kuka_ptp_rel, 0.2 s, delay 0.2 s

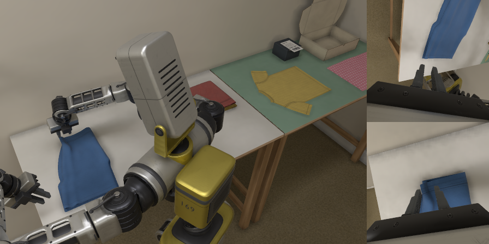R joints 89 0 -104 50 -104 73 -102, 621 -37 69, 34 -15 -93, -41 -91 0, 33. L joints 79 65 -84 97 119 -83 5, 399 241 110, -22 -52 -83, -34 -75 56, 18. Torso joints 391. Base. Camera -341 577 1100, 39 -63 -67, -83 -56 4

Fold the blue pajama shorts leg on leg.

R: PTP_REL {A1 0.36, A2 0.73, A3 0.07, A4 1.10, A5 0.16, A6 0.35, A7 0.19}
R: GRIP(32.6)
